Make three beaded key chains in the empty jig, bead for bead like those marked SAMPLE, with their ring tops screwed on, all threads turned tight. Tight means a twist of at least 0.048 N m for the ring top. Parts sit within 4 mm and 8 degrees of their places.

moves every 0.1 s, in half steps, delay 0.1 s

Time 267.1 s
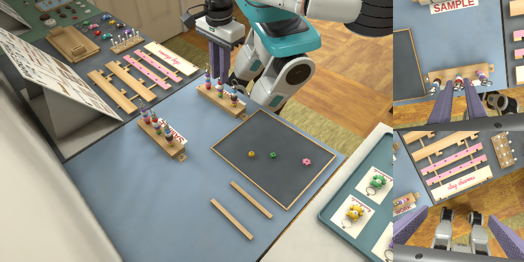C550 R479580458500600500484500599128e472529531 L509620394500600500454500589023e570553351

L500500500500612500500
L502498500500612500500
L502498500500612500500
L500500500500612500500
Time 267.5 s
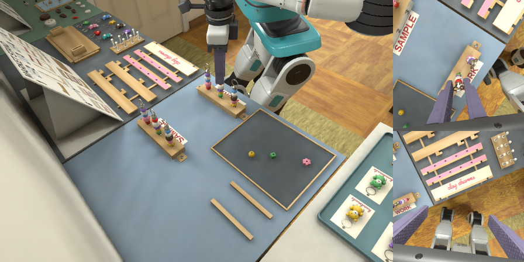C550 R479580458500600500484500599128e472529531 L509620394500600500527500596023e571552351

L500500500500614500500
L500500500500614500500
L500500500500612500500
L500500500498612500500
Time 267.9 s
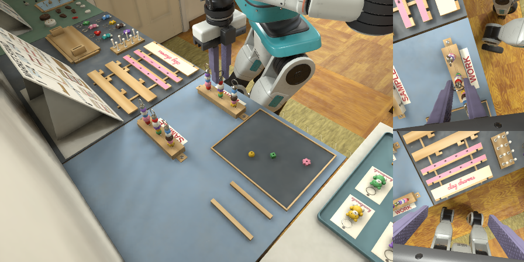C550 R479580458500600500484500599128e472529531 L509620394500600500591500542023e571552351

L500500500500612500500
L498500500500612500500
L498500500500612500500
L500500500500612500500
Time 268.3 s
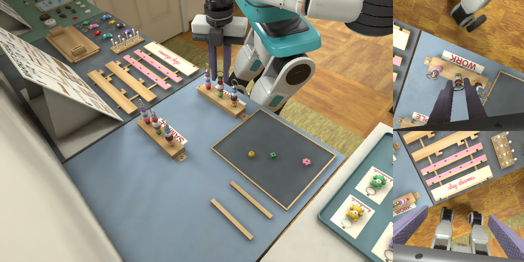C550 R479580458500600500484500599128e472529531 L509620394500600500591500459023e571552351

L500500500500612502500
L500500500500612502500
L500500500500606500511
L500500500500566500500
